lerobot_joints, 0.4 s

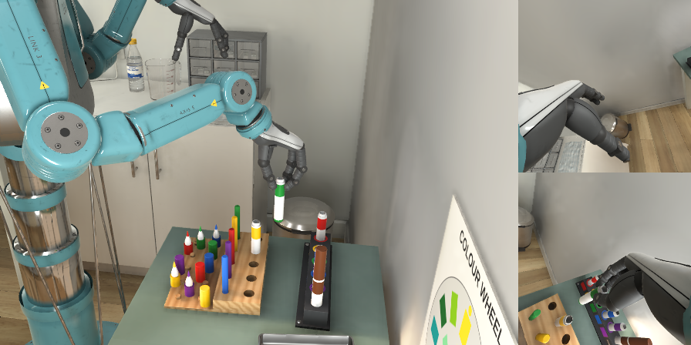R joints 10 38 -17 105 26 -64 23, 462 -312 180, 0 0 -100, 100 3 0, 10, tips 16 33 124, 24 58 125, 6 58 125. L joints 23 -4 -32 126 -13 -115 25, 403 71 340, 0 0 -100, -100 0 0, 96, tips 15 12 123, 21 -106 124, 4 -106 125. Torso joints 469. Base. Camera 135 -1096 630, 30 84 -45, 94 -33 2
{"right_j1.pos": 10.2, "right_j2.pos": 38.4, "right_j3.pos": -17.2, "right_j4.pos": 104.6, "right_j5.pos": 25.6, "right_j6.pos": -64.4, "right_j7.pos": 23.4, "right_grip.pos": 10, "right_thumb_x.pos": 15.6, "right_thumb_y.pos": 33.3, "right_thumb_z.pos": 123.9, "right_index_x.pos": 24.5, "right_index_y.pos": 58.1, "right_index_z.pos": 125.3, "right_middle_x.pos": 6.2, "right_middle_y.pos": 58.4, "right_middle_z.pos": 125.4, "left_j1.pos": 23.3, "left_j2.pos": -4.4, "left_j3.pos": -32.0, "left_j4.pos": 126.5, "left_j5.pos": -13.1, "left_j6.pos": -114.7, "left_j7.pos": 24.7, "left_grip.pos": 100, "left_thumb_x.pos": 15.2, "left_thumb_y.pos": 12.0, "left_thumb_z.pos": 123.1, "left_index_x.pos": 21.2, "left_index_y.pos": -105.7, "left_index_z.pos": 124.2, "left_middle_x.pos": 4.1, "left_middle_y.pos": -106.2, "left_middle_z.pos": 125.3, "t1.pos": 469.0, "forward.pos": 0.0, "left.pos": 0.0, "turn_left.pos": 0.0}

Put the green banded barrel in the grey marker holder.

{"right_j1.pos": 18.9, "right_j2.pos": 38.1, "right_j3.pos": -17.2, "right_j4.pos": 84.0, "right_j5.pos": 32.5, "right_j6.pos": -55.5, "right_j7.pos": 13.8, "right_grip.pos": 0, "right_thumb_x.pos": 16.3, "right_thumb_y.pos": 49.3, "right_thumb_z.pos": 117.8, "right_index_x.pos": 22.5, "right_index_y.pos": 50.0, "right_index_z.pos": 122.3, "right_middle_x.pos": 6.0, "right_middle_y.pos": 50.3, "right_middle_z.pos": 121.4, "left_j1.pos": 23.3, "left_j2.pos": -4.4, "left_j3.pos": -32.0, "left_j4.pos": 126.5, "left_j5.pos": -13.0, "left_j6.pos": -114.7, "left_j7.pos": 24.7, "left_grip.pos": 100, "left_thumb_x.pos": 15.2, "left_thumb_y.pos": 12.0, "left_thumb_z.pos": 123.1, "left_index_x.pos": 21.2, "left_index_y.pos": -105.7, "left_index_z.pos": 124.2, "left_middle_x.pos": 4.1, "left_middle_y.pos": -106.2, "left_middle_z.pos": 125.3, "t1.pos": 468.9, "forward.pos": 0.0, "left.pos": 0.0, "turn_left.pos": 0.0}
